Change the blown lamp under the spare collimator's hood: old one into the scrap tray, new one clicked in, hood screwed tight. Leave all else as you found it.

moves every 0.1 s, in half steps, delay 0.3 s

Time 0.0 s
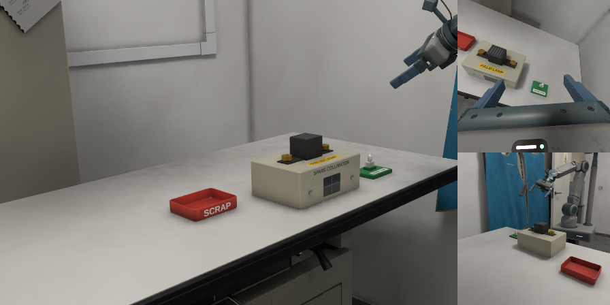C514 R600537573443557560551467579110e667482459

hold
R492506502501494491500
R480518509503486478500
R459534516503474459500
R444548522505460444500
R435556526504448436500
R431560527504440434500
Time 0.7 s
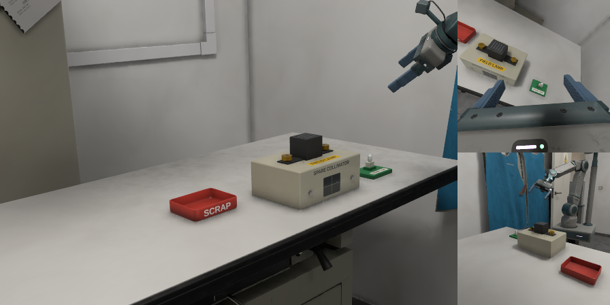C514 R597539574446562557541460582110e665481461

R429560527500434435500
R428558526495432439500
R429558527490428444500
R429556527487426447460
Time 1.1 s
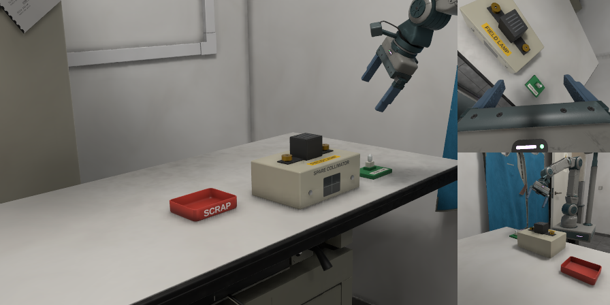C514 R584551579461583540486452586110e654478481

R433554526483426453460
R436552523481428460460
R447542519480440471460
R460530513485456480467
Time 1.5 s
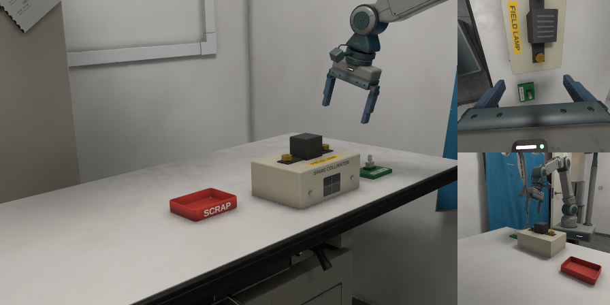C514 R569563585483597517428476566092e642482512

R477516507490476489500
R492506501497490497500
hold
R502498499
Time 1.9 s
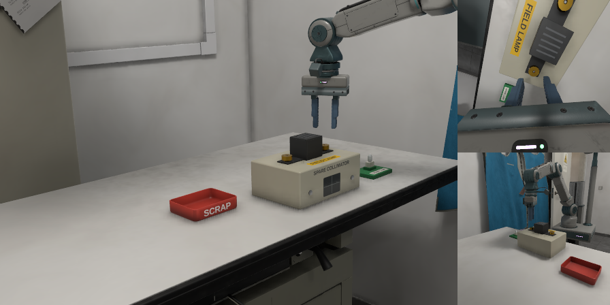C514 R559572589500600501406499534035e628495534

hold
hold
R502514499
R501532497
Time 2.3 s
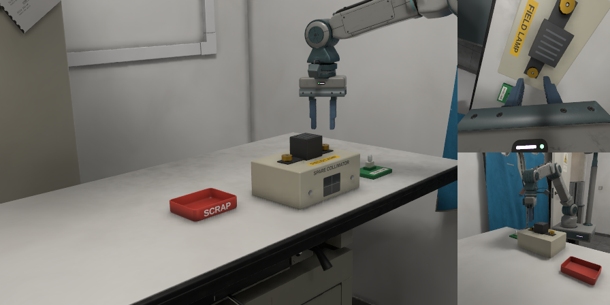C514 R558572589500600500405500532035e627497535

R501546497
R503550497
R501544497
R499534498
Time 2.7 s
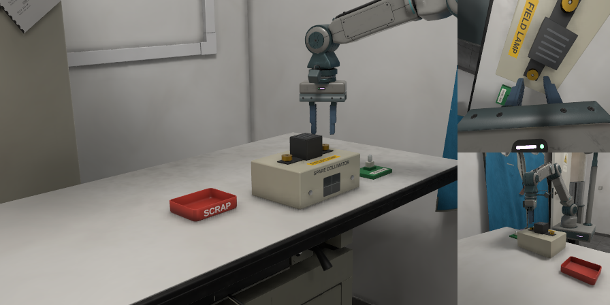C514 R558576588500600500405500532035e626497536

R499518498
hold
hold
hold
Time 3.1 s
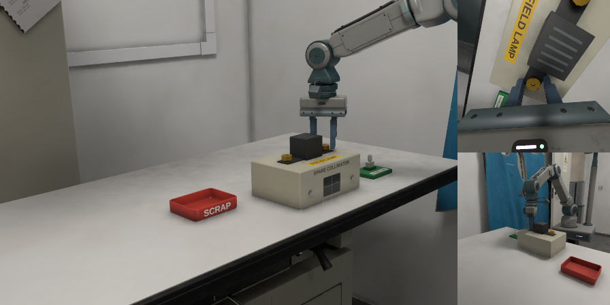C514 R558585588500600500405500532035e625499537

hold
R500500500498450501480e511506515
R500500500497400499500
R501500502500378500500
R497500503500378500500e521512527
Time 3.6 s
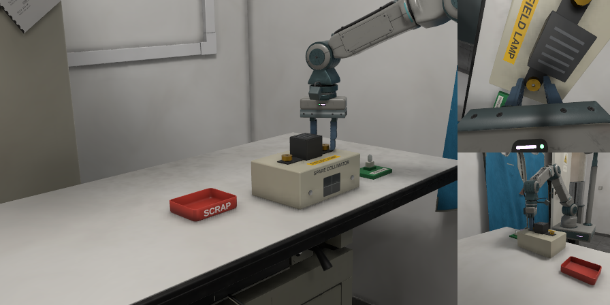C514 R558585588500600500404500529035e625499537

R497500503500376500500
R494500502500376500500
R494500502500376500500
R494500500500376500500e521520531
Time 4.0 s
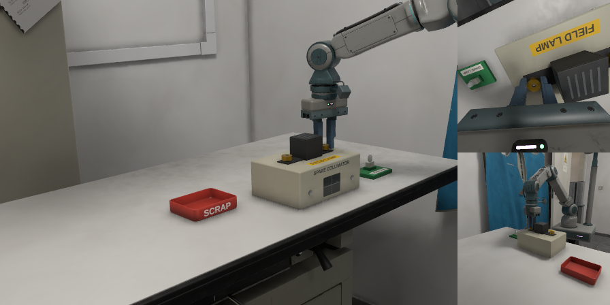C514 R559585588500600500416500446024e629501542

R494500500500376500500
R493500498498376501500
R493500498498376501500
R491500497498374501500e519526532
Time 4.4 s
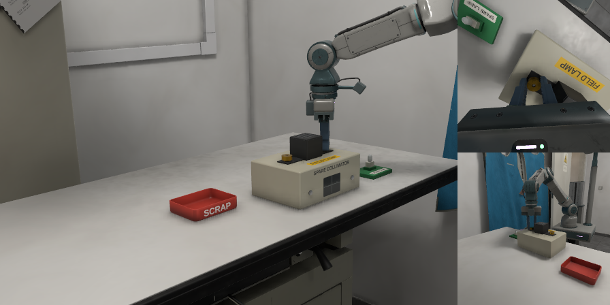C514 R560585588501600500489500401024e634504548

R492500494498374501500e519530534
R492500494498376501500e519530532
R492498494496376501500e516532530
R494498494496392501500e511528526
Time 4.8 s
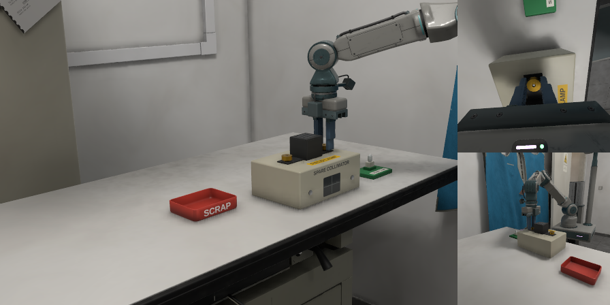C514 R559585589501600501571500429024e638508554

R494498494498474501500e502508506
R496500493498564501511e491486486
R496500493499612503500e486474475
R497500497501624502500e484470470
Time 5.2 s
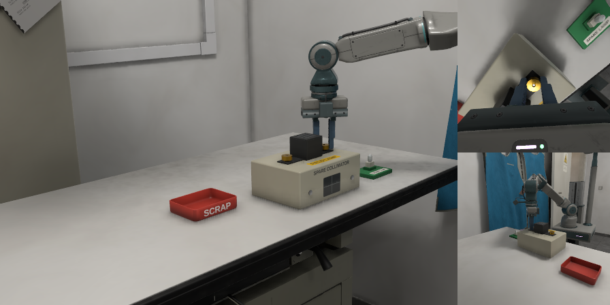C514 R559585589500600501600500499024e641514559

R501500502500626500500
R503500501500624500500
R503498501500624500500e485478473
R503498501501624502500
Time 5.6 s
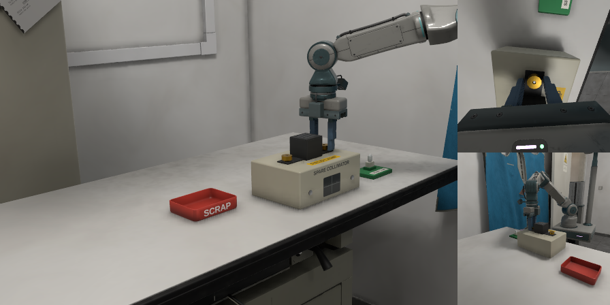C514 R558585588500600500570500429035e639510555

R501500502500624500500
R499500498500622500500
R499500498500622500500e481484475
R499500498502622499500
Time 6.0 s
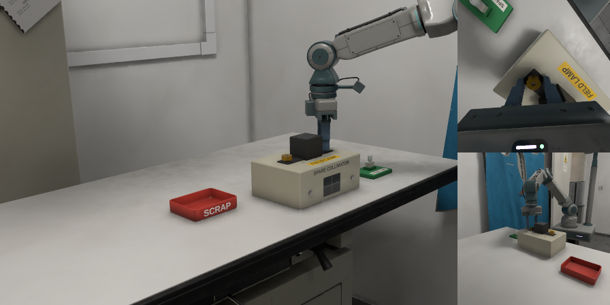C514 R559585588500600500488500401035e635505549

R500500500502622499500
R499500498501622502500e484490476
R502500499501624502500
R501500502500624500500
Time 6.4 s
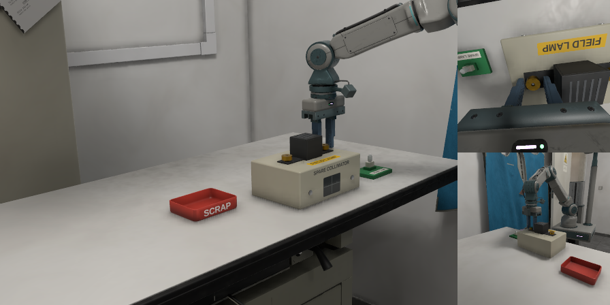C514 R558585588500600500415500447035e630501543

R500498500500622500500
R500498500502622499500e483492480
R502500499502624499500
R500502500500624500500
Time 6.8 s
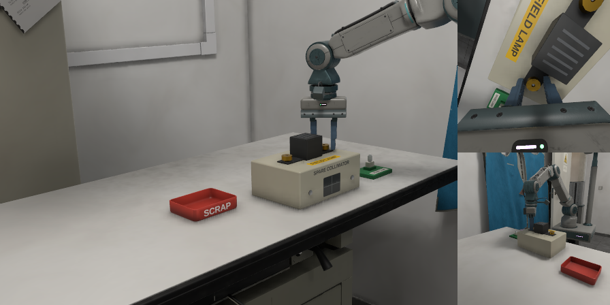C514 R558585588500600500406500533035e626499538

R500500500501624502500
R501498502503606501480
R500498500502524499500
R499500498499434498500e514504517
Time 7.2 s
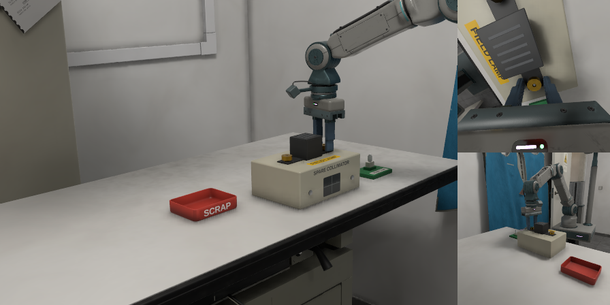C514 R558585588500600499467501594035e622498534

R499500498498386501500
R499500498498374501500
R499500498499374498500
R500500500499376498500
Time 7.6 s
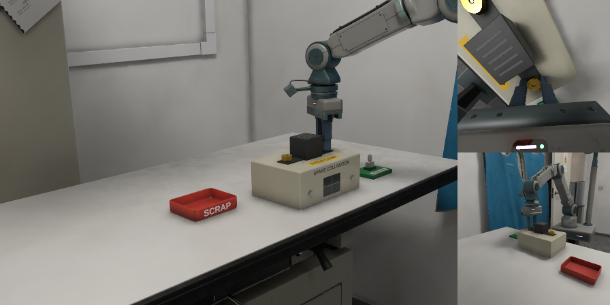C514 R559585588500600500466500594025e621498533

R500500500497376499500e521510527
R498500501497376499500
R497500499497378499500
R497500499499378498500
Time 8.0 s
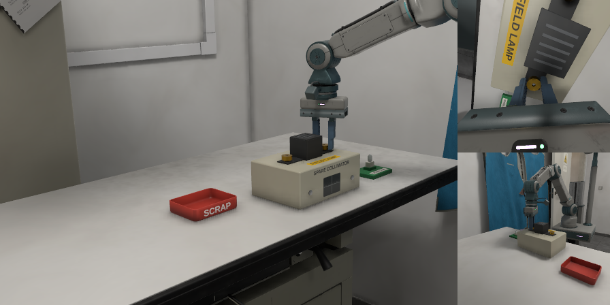C514 R559585588500600501405500531025e625499537

R497500499499376498500e520514529
R497500499500376500500
R496500499500376500500
R496500499499376498500
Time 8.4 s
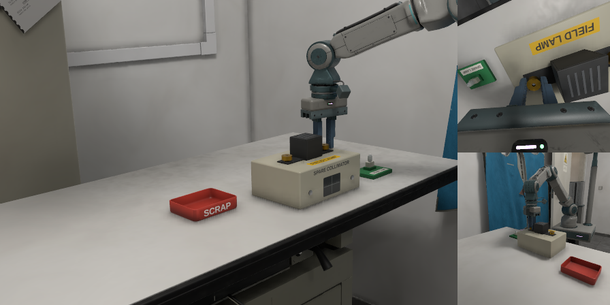C514 R559585588500600500416500446025e629500542

R496500499499376498500e519524532
R495500497498376501500
R495500497498376501500
R495500497498376501500
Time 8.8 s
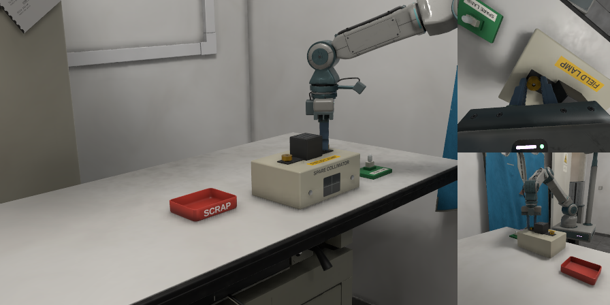C514 R559585588501600500490500401025e633503547

R495500497498378501500e517528532
R495500497498378501500
R495500497497376499500
R494498496497384499500e512532530
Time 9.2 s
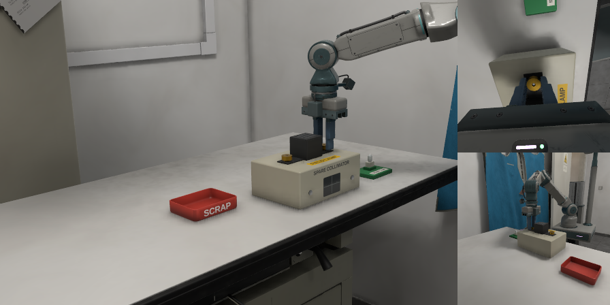C514 R559585589500600501571500430025e638508553

R494498496498426501500
R495498497498470501500
hold
hold
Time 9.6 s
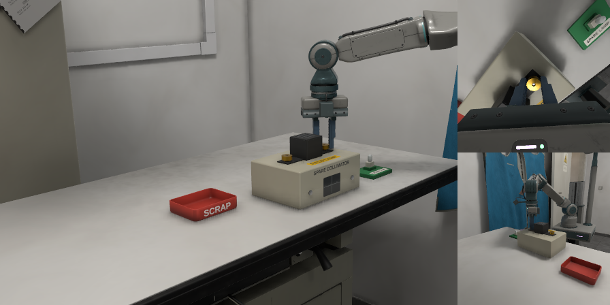C514 R559585589500600500600500505025e641514559

R500500500500500500500
hold
hold
hold
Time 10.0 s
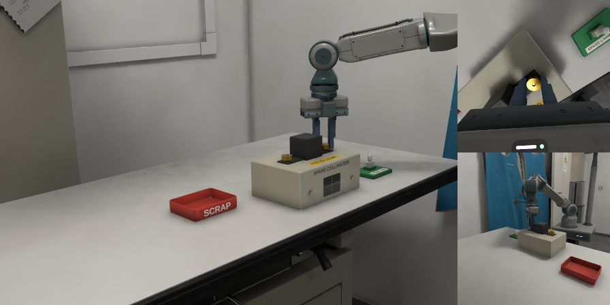C514 R559585589500600500599500512025e642515561

R500500500500500500500
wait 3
R500500500500510500510
R497500499500552500500
R497500497501596502500
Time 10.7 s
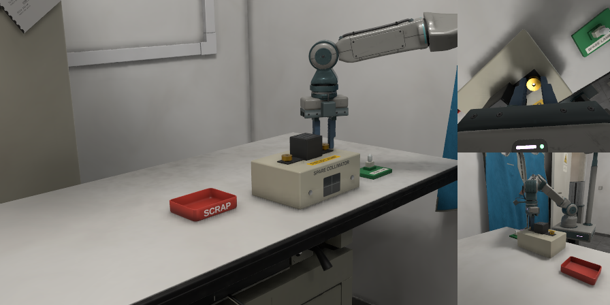C514 R559585589500600500599500512025e642515561

R497498497501618502500e485472473
R502498499500624500500
R503500501500624500500
R500500500501624502500e485476473
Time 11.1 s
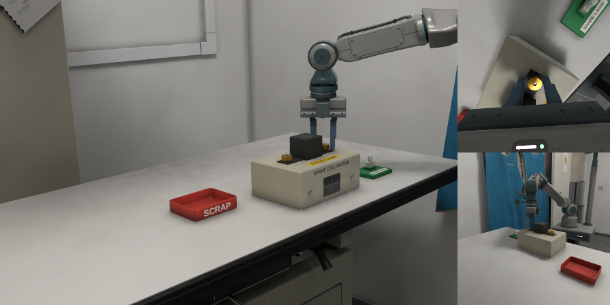C514 R559585588500600500594500466035e640512558

R500500500501624502500
R501500502500624500500
R503500501500622500500
R503500501500622500500e483484474
